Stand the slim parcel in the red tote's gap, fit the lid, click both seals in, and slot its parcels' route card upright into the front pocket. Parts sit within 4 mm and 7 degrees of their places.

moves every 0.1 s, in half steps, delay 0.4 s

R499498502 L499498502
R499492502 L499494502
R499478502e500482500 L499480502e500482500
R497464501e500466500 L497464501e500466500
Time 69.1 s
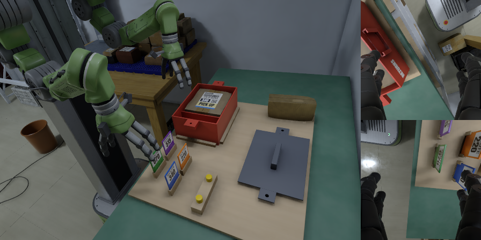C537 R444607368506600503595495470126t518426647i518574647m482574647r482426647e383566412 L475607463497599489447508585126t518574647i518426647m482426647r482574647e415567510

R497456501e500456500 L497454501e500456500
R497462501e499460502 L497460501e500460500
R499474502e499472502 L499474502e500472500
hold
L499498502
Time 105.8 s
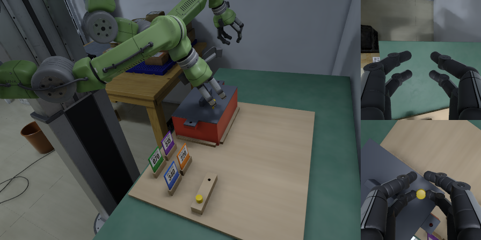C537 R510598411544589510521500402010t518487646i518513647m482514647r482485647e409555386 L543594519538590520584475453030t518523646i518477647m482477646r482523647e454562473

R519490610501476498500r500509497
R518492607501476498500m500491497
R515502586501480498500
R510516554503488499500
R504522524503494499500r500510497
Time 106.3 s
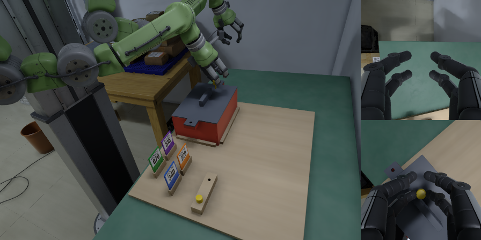C537 R516597440540590519543500410010t518487646i518513647m482515647r482485647e421551396 L543594519538590520584475453030t518523646i518477647m482477646r482523647e454562473

R498512506
Rm500490497
Rr500510497
hold
Rm500489496
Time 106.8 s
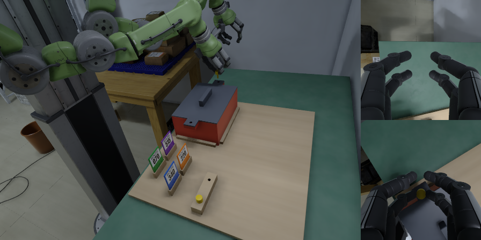C537 R519599459537590525555501416010t518487646i518513647m482515647r482485647e429548405 L544594519538590520584475453030t518523646i518477647m482477646r482523647e454562473

R498502499r500511496e500492500 Le500488500
R498510496
R498516496499500497500
R495520497
R497514501m500488496
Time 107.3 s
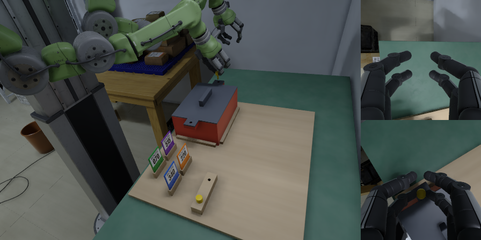C537 R519599459537589525555501417010t518487646i518513647m482515647r482486647e429548405 L543594519538590520584475453030t518523646i518477647m482477646r482523647e454562473

R496516499
R498518499m500488495r500512495
R498518499
R497512498
Rm500488495
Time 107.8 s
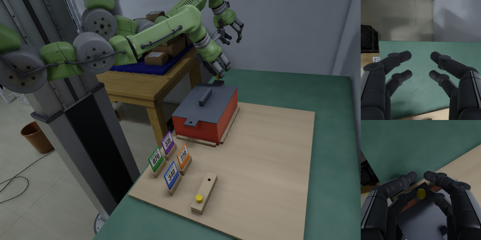C537 R519603459538589525555500417010t518487646i518513647m482514647r482486647e428549405 L543594519538590520584475452030t518523646i518477647m482477646r482523647e454561472

Rm500488495r500513495
hold
hold
Rt500494500i500506500m500494496r500507495
R498498499t500493500i500507500m500496496r500505495
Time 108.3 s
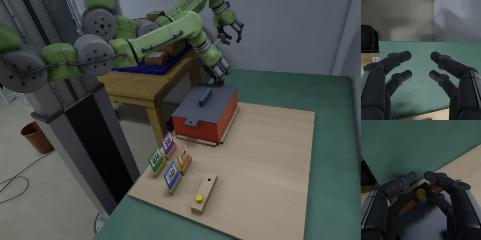C537 R519607459538589525555500417010t518487646i518513647m482514647r482485647e428550405 L543594519538590520584475453030t518523646i518477647m482477646r482523647e454561472

Rm500497496r500505496
Rm500498497r500504497
Rm500499498r500503498
Rm500499499r500502499
Rm500500501r500501500
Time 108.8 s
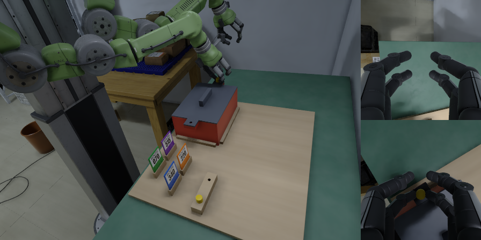C537 R520607459538589525555500417021t518481646i518518647m482514645r482484645e428550405 L543594519538590520584475453030t518523646i518477647m482477646r482523647e454561472

Rm500501501r500500501
R497492501m500501501r500499501
R497486501m500501501r500499501
R497480501m500503501r500498501
R498480499r500497501
